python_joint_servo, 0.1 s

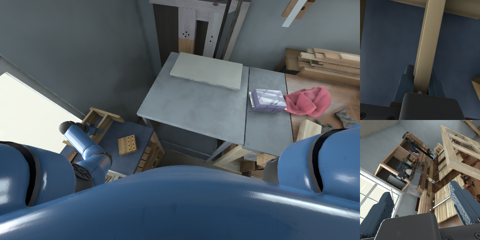R joints 72 60 125 -24 -96 41, 169 -759 1671, -9 -100 -1, -72 7 -69, 94. L joints 51 23 67 19 -84 -73, 460 572 929, 32 -12 -94, -35 -94 0, 22. Torso joints 835. Base. Head -2 62. Camera 95 -1 1742, 47 -2 -88, -4 -100 0
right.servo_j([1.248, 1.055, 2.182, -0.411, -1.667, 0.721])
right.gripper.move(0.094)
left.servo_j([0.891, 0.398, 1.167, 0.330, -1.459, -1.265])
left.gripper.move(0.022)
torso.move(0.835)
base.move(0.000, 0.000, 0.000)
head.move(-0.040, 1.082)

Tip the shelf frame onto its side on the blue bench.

right.servo_j([1.250, 1.053, 2.178, -0.409, -1.662, 0.724])
left.servo_j([0.894, 0.385, 1.147, 0.329, -1.411, -1.281])
left.gripper.move(0.000)
